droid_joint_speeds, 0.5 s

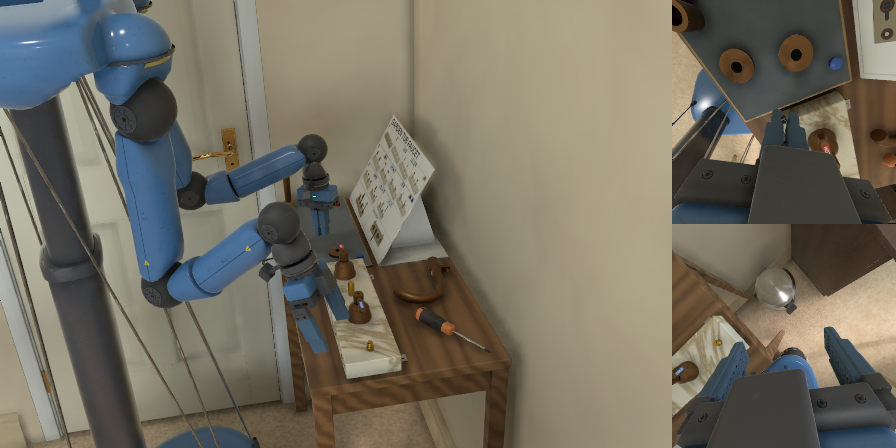R joints 40 -10 140 0 -108 0, 330 -426 219, 29 -24 -93, -64 -77 0, 94. L joints -9 8 102 4 -108 58, 476 140 111, 2 -7 -100, 74 -66 7, 8. Torso joints 771. Base. Camera 52 -1477 1009, 24 85 -47, 95 -30 -6

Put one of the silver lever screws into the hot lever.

[0.00, 0.00, 0.00, 0.00, 0.00, 0.00, 0.00, -0.39, 0.19, -0.15, 0.05, 0.03, 2.12, 0.95, 0.000, 0.000, 0.000, 0.000]
